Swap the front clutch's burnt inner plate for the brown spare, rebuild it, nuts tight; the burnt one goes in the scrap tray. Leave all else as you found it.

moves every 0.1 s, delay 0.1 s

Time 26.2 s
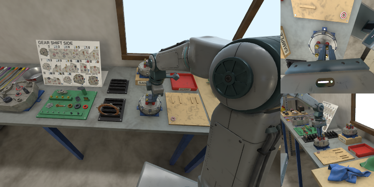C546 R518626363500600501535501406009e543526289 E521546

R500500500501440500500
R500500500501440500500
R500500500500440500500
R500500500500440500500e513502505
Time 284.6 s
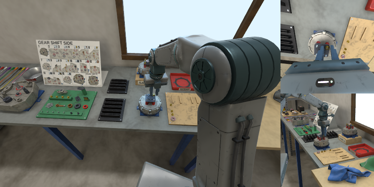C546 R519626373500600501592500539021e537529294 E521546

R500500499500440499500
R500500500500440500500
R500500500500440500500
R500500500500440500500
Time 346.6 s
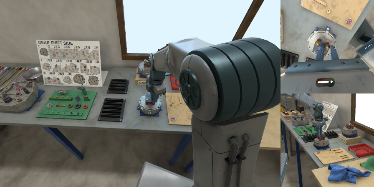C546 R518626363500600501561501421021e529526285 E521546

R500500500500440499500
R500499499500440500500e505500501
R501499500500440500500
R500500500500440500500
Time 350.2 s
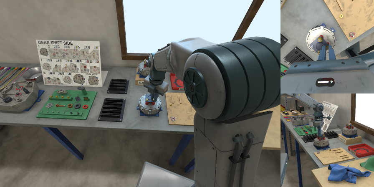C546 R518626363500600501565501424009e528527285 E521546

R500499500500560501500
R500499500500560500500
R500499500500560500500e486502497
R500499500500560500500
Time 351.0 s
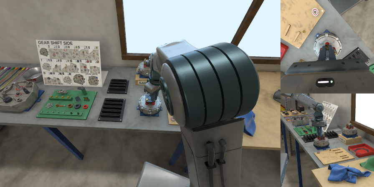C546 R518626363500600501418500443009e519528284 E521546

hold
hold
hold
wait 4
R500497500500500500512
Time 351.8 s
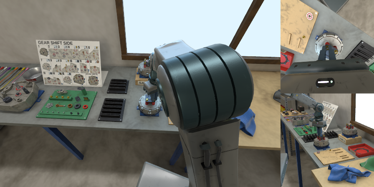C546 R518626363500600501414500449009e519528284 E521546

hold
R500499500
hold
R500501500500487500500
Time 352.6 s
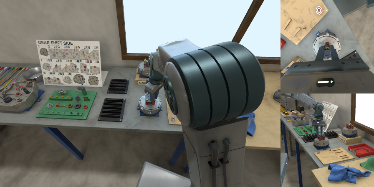C546 R518626363500600501455501411021e524527284 E521546

R500500500500440500500
R500499500500440500500
R500499500501440500500
R500500500500440500500
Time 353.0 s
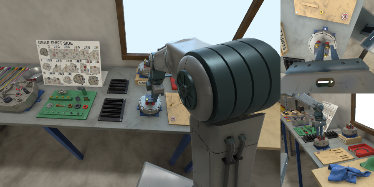C546 R518625363500600501542501409021e529526285 E521546

R500500499500440500500e505500501
R500500500500440500500
R500500500500440500500
R501500500500440499500
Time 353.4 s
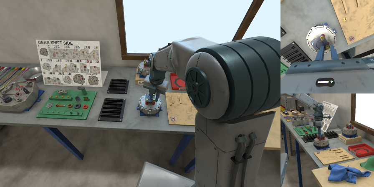C546 R518625363500600501597501475021e532526286 E521546

R501500500500440499500
R500500499500440500500
R500500500500440500500
R500500500500440500500
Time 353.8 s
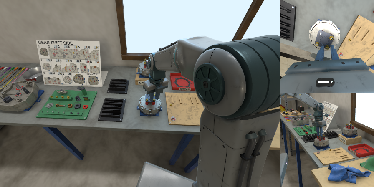C546 R518625363500600501580500560021e535526286 E521546

R500500500500440500500
R500500500500440500500
R500500500500440500500
R500500500500440500500
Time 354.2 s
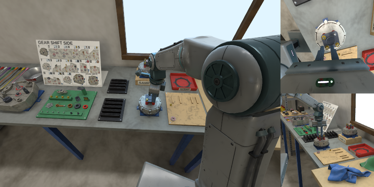C546 R518625363500600501503499600021e539526288 E521546

R501500500501440500500e504500500
R500499500501443500500
R500499499500450499500
R501500500500465499479
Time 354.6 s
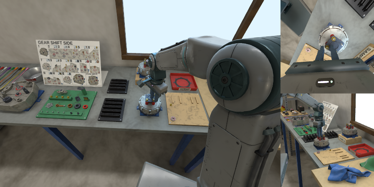C546 R518625363500600501427499568021e541526288 E521546

R500500500500484500500
hold
hold
R500500500500513500500
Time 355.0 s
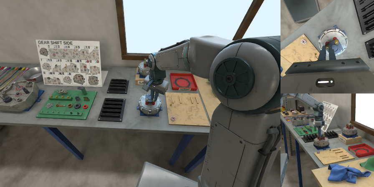C546 R518625363500600501413499550009e542526288 E521546

R500500500500535500500
R500500500500551501500
R500500500500556501500
R500500500500557500500
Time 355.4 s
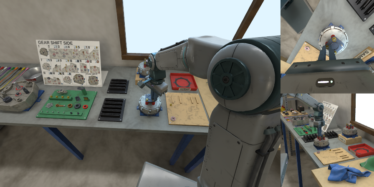C546 R518625363500600501452499588009e540526287 E521546

R500500500500557500500
R500500500500557500500
R500500500500557501500
R500500500500557501500
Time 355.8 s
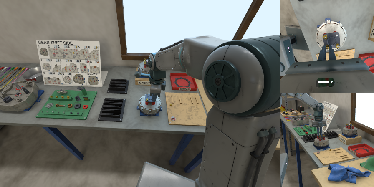C546 R518625363500600501534499594009e537526287 E521546

R500500500500557500500
R500500500500557500500e489500498
R500500500500557500500
R500500501500556500500
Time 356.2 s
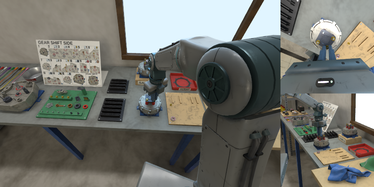C546 R518626363500600501593500537009e533526286 E521546

R500500501500556500500
R500500501500557501500
R500499501500557501500
R500499501500557500500
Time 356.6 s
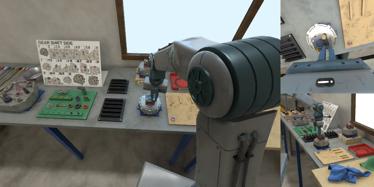C546 R518626363500600501589500455009e530526286 E521546

R500499501500557500500
R500499500501557500500
R500499500501557500500e489501497
R500499500500553500500
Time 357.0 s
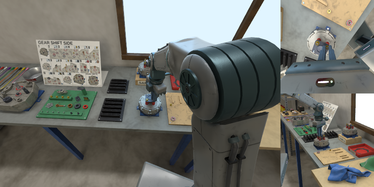C546 R518626363500600501526501403009e526527284 E521546

R500499500500545500500
R500499500500531500500
R500499500500515500500
hold
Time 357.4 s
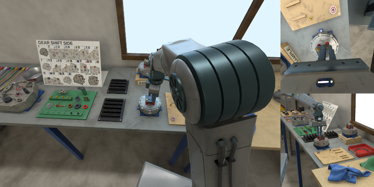C546 R518626363500600501471501404010e524527284 E521546

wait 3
R501500500
hold
hold
R501501500500500500511
hold
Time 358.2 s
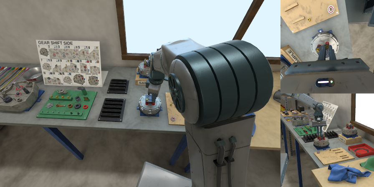C546 R518626363500600501469501405011e524527284 E521546

hold
hold
R500496499
R500490500500498500500
R504488501500492500500
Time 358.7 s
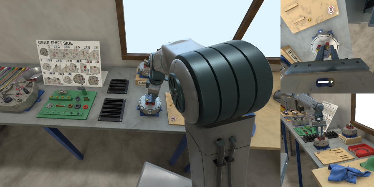C546 R518625363500600501470501405021e524527284 E521546

R512493504500484500500
R524497508500472501500
R536499512500459501500
R543501514500450500500
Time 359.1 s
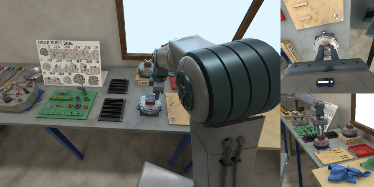C546 R525622366499600501501501400021e529527286 E521546

R544504514500447500500
R538510512500446500500
R531518509500445500500
R520528506500446500500
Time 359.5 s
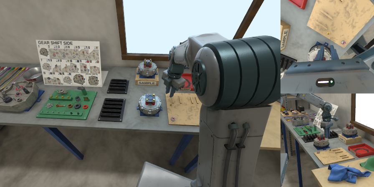C546 R543625371499600500572500430021e536529293 E521546

R510537503500448500500e506510519
R503538501501459499500
R500531500501476499500
R500519499500490500500
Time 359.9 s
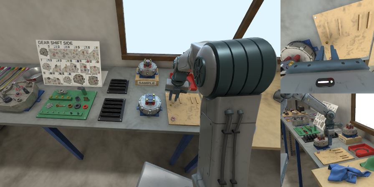C546 R547640372500600500599500490021e539532300 E521546

R500508500
hold
hold
R500500500
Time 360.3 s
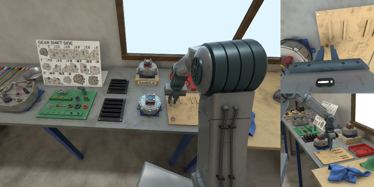C546 R547643372500600500600500494021e539533301 E521546

hold
hold
R500501500
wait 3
R500505501500501500500
